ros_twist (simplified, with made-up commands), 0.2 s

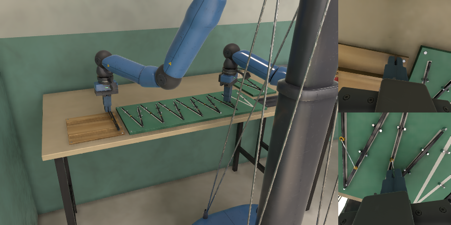R 365 -49 27, 0 0 -100, 58 -81 0, 4. L 476 502 19, 0 2 -100, 2 -100 -2, 3. Base. Camera -701 673 547, 84 -33 -43, -37 -93 0

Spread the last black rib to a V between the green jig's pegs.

right_twist: {linear: {x: -0.006, y: -0.045, z: 0.053}, angular: {x: 0.00, y: 0.00, z: -0.09}}
right_gripper: {position: 0.013}
left_twist: {linear: {x: -0.007, y: 0.088, z: 0.001}, angular: {x: 0.07, y: -0.04, z: 0.45}}
left_gripper: {position: 0.000}
cmd_vel: {linear: {x: 0.000, y: 0.000}, angular: {z: 0.00}}
